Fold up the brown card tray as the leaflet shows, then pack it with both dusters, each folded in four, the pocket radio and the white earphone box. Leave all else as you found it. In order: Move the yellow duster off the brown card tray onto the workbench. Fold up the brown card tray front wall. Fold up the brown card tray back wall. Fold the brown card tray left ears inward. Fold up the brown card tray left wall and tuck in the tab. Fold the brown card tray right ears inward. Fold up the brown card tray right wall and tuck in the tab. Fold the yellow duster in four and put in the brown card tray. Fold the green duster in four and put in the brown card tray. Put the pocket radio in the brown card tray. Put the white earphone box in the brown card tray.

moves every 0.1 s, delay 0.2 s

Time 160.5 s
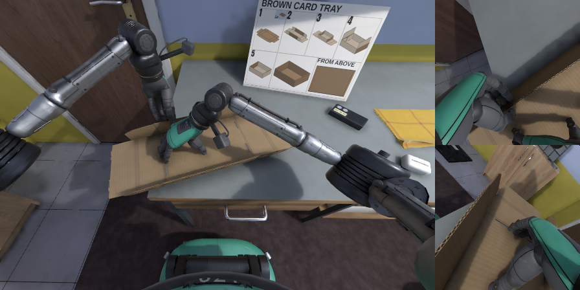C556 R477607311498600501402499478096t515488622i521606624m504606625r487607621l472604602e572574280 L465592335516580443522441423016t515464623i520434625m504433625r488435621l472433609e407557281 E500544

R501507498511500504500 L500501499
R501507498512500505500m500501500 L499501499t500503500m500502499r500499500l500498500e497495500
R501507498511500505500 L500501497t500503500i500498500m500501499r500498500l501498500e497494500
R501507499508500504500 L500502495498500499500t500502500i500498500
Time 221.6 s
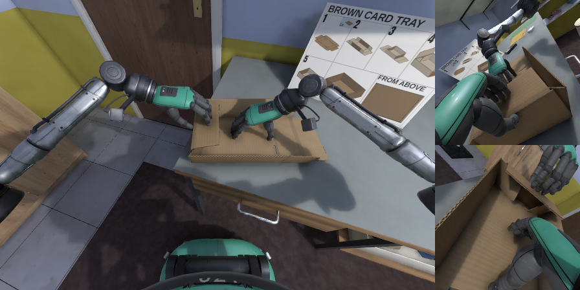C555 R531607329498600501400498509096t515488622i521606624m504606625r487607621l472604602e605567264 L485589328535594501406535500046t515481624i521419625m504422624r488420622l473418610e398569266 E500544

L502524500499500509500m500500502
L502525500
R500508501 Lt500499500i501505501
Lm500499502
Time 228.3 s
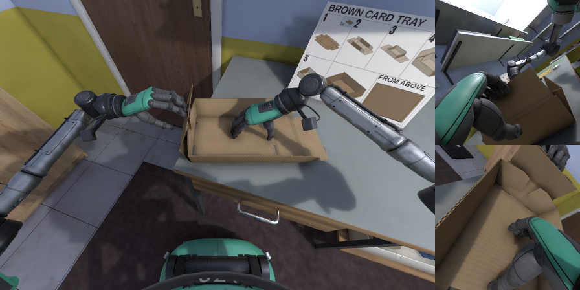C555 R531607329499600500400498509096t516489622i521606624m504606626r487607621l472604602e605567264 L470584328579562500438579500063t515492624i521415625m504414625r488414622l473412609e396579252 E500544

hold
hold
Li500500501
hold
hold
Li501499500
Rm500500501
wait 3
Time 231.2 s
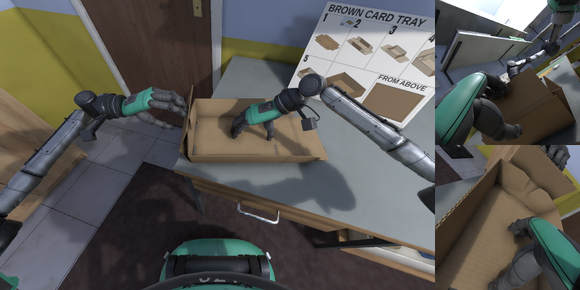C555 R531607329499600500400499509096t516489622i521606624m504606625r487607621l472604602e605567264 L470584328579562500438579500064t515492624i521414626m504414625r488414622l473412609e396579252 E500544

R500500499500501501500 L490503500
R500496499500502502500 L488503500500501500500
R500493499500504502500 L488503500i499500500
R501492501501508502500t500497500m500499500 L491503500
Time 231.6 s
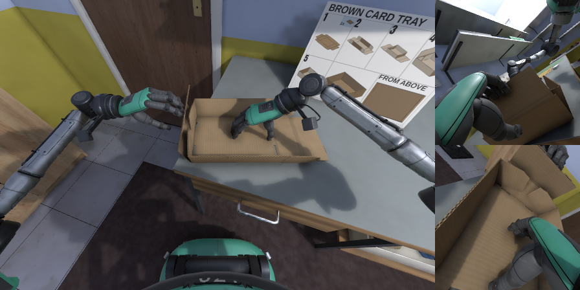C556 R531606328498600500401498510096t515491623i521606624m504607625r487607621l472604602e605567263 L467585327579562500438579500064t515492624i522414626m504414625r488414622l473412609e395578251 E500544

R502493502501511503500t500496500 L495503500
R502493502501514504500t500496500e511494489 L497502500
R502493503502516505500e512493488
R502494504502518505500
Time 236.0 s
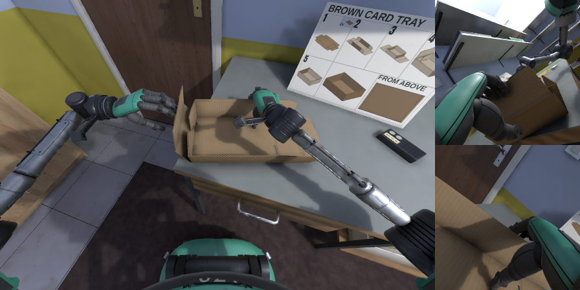C555 R534601352498590544496456590092t514494625i521600626m504602625r487602621l472601604e597585251 L463586328579562499438579501063t515492624i521414626m504414625r488414622l473412609e395578251 E500544

R501511500
R500507499t502523496i500488500m500494500r500498500l500499501
R500508495t499484498i501495497m500486500r500482501l500487504
R500509494t499477499i501498495m500489499r500484500l501486504
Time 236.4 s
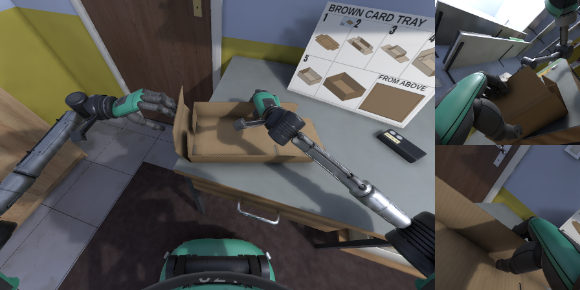C556 R534602352498589545497455589040t516534626i520584629m504592626r487599621l472598605e597585250 L463586328579562499438579500063t515492624i521414626m504414625r488414622l473412609e395578251 E500544

R500509495t499472500i501504494m500498499r500493500l501494502
R500505497t500488499i501506494m500501499r500499499l500498500
R500505497t500484499i500509499m500507500r500506500l500504500
R500505496t500480499i500505502m500506500r500505500l500503500
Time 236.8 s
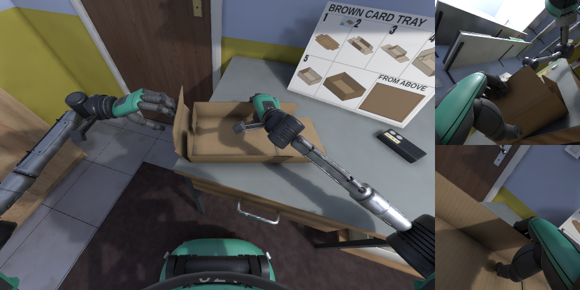C555 R534603351498589545496455589050t515518624i521584624m504583625r487585622l472589609e597586249 L463585328579562499438579501063t515492624i521414626m504414625r488414622l473412609e395578251 E500544

Rt500478499l501503499
Rt499479499l501500500
Rt499479499l501499500
Rt499478498
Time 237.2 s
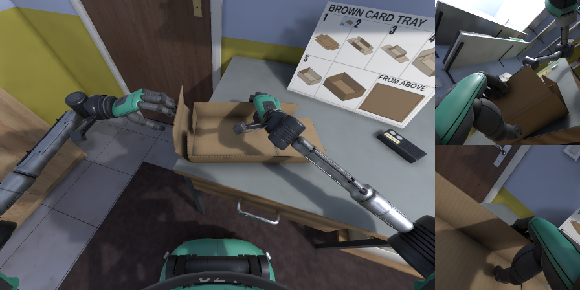C555 R534602350498589546496454589063t516512624i521591625m504590625r487590622l473592608e597586248 L463586328579562499438579501063t515492624i521414626m504414625r488414622l473412609e395578251 E500544

Rt499477498 L501501500
Rt499477497 L502501500
Rl500499501 L505500500
L508500500
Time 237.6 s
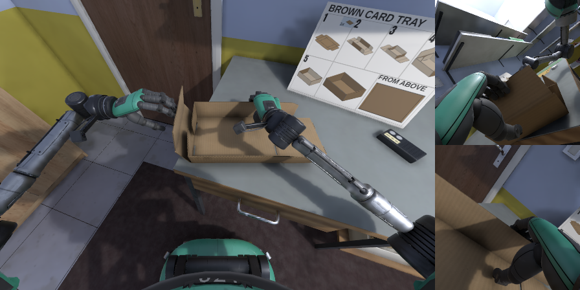C555 R534602350498589546497454589067t516509625i521590625m504590625r487590622l473592608e597586249 L464586328579562499438579501063t515492624i521414626m504414625r488414622l473412609e395578251 E500544

L511499500
Rt499480496l499499500 L514499501i501500500
Rt499488498i500499500m500499500l499500500 L516499501
Rt500499500i499496500m500498500 L516500500500500502500
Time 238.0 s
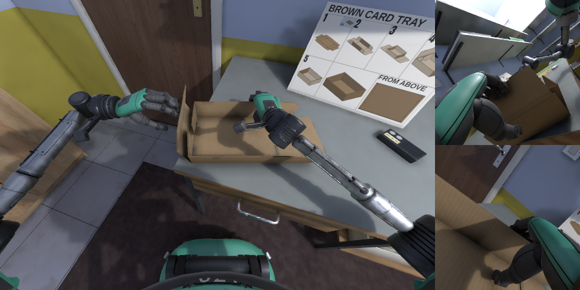C555 R534602350498589546497454589069t516506624i521590625m504590625r487590622l473592608e597586249 L467585327579562499438579501063t515492624i521414626m504414625r488414622l473412609e396579252 E500544

Rt500505501i499494500m500497500 L516501500500500503500t500499500l500501500e500498504
Rt500504501i500496500 L517502500500500504500t501495500i500502500m500501500e499497504
Rt500501500i500499500m500499500 L516503501500500505500t501490500i499505500m500503500r500501500l499501500
Rt500498500i500502500m500501500 L516504501500500506500t501485499i499508500m500505500
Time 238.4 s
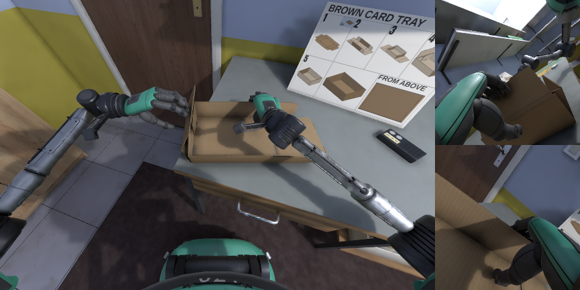C555 R534602350498589545496455589061t515510624i521586625m504588625r487590622l472594607e598586249 L474585328577564499436577501063t515492624i521415626m504414625r488414622l473412610e397578254 E500544

Rt500496500 L515504501500499507500t500490499r500502500l500502500
R501508501i500502500 L514505501500499509500t499506500i500498500m500501500l500501500
Rt500495500i500502500m500501500 L512506501500500510500t499509500i501497499r500502500
L510506501500500510500i501496499l500501500
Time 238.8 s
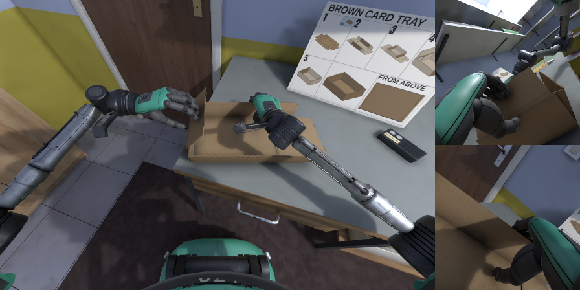C555 R534602350498589545496455589061t515511624i521587625m504588625r487590622l472594607e598586249 L480585327571571500429571500044t516479624i521421626m504418625r488415622l472414610e397577256 E500544

Rt500494500 L508505501500500509500t500503500i501497500
L506504501500500506500i500499500
L504504501500500504500
Ri500501500m500501500 Li499501500m500498501
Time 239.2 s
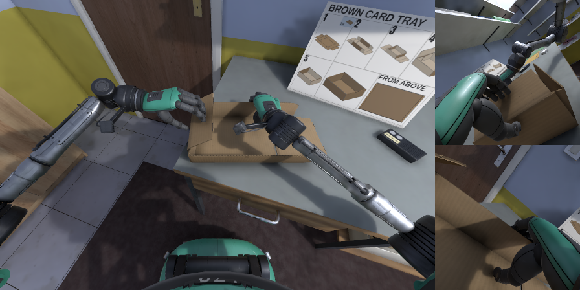C555 R534602350498589545496455589063t516511624i521589625m504589625r487590622l472594608e598586249 L483587328561579499421561501056t515488624i522417625m504419625r488417622l473415610e397575259 E500544

hold
hold
L502503501500500501500m500498501
L502503501500500503500
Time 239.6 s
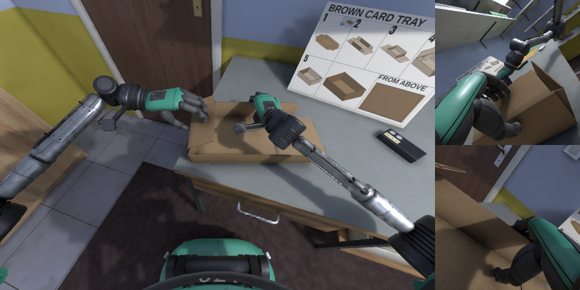C555 R534602350498589545496455589064t516511624i521589625m504590625r487590622l472594608e598586249 L483588328559581500419559501056t515489624i521417625m504419625r488417622l473415610e397575259 E500544

L503504501500500505500m500497501
L503504501500500506500
L503505501500500507500
Rt499494500 L504506501500500508500i500501500m500499501r500501500
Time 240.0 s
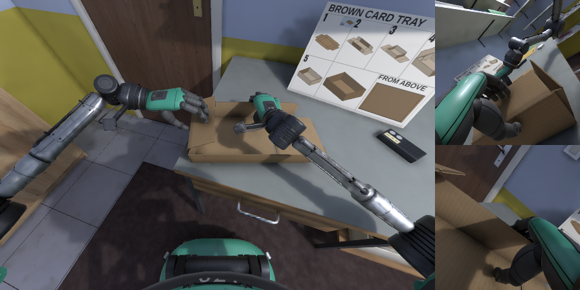C555 R534602350498589545496455589064t516511624i521589625m504590625r487590622l472594608e598586249 L484588328556583500417556501056t515489624i521417625m504418625r488417622l473415610e397574260 E500544

L504507501500500509500
L504507501500500509500
L503507501499500508500
L502507501499500507500
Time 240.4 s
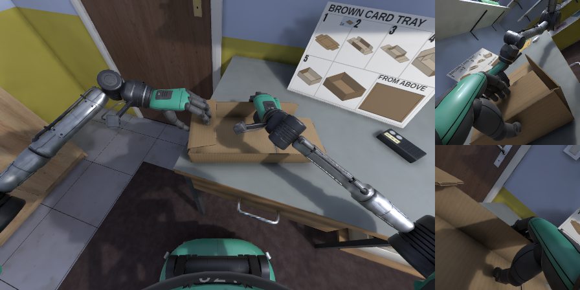C555 R534602350498589545496455589064t516511624i521589625m504590625r487590622l472594608e598586249 L485590328546589500411546501056t515489624i521418625m504417626r488418622l473415610e397571263 E500544

L502506501500500505500
L501505500500500504500
L501505500
Lm499500500
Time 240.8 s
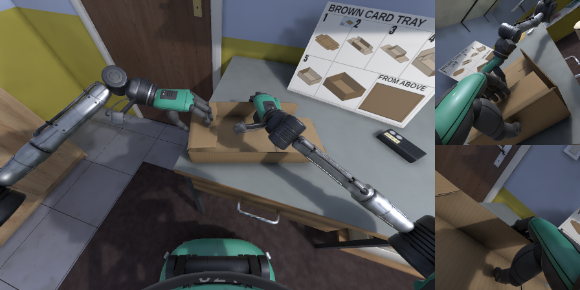C555 R534602350498589545496455589064t516511624i521589625m504590625r487590622l472594608e598586249 L485591328539592500408539501056t515489624i521418625m504417626r488418622l473415610e397570264 E500544

L501504501m500501500
Le498496501
hold
hold
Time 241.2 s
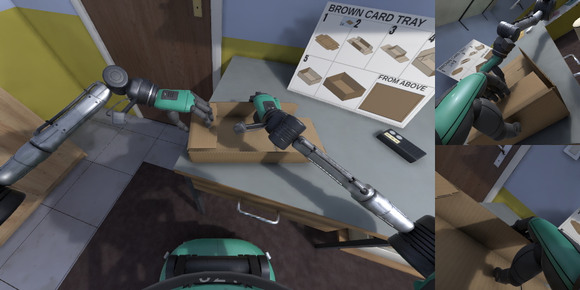C555 R534602350498589545496455589064t516511624i521589625m504590625r487590622l472594608e598586249 L485591328538593500407538501056t515489624i521418625m504417625r488418622l473415610e397570265 E500544

hold
L501505501500500502500t500499500l500501500
L501506501500500504500m500502500
L501507501499500505500i500501500r500501500
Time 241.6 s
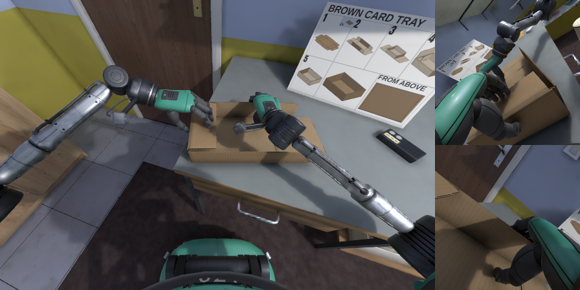C555 R534602350498589545496455589064t516511624i521589625m504590625r487590622l472594608e598586249 L485592328538593500407538501056t515489624i521418625m504417625r488418622l473415610e397569265 E500544

L501508501499500505500t501495500i500502500
L501509501500500506500t501492500i500504500m500502500r500506500l500505500
L501508501500500506500
L501508501500500505500
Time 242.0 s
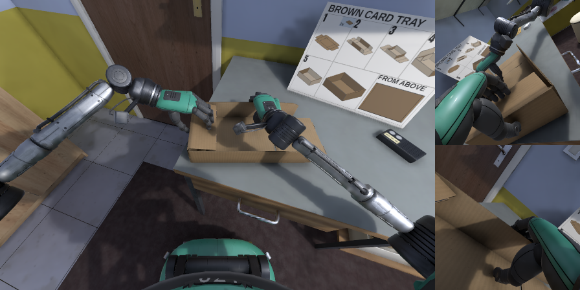C555 R534602350498589545496455589064t516511624i521589625m504590625r487590622l472594608e598586249 L485593328532595500405532501052t515486624i521419625m504418625r488418622l473417610e398568266 E500544

hold
L501506501499500502500
Lt500498500i500501500
Lt499500500
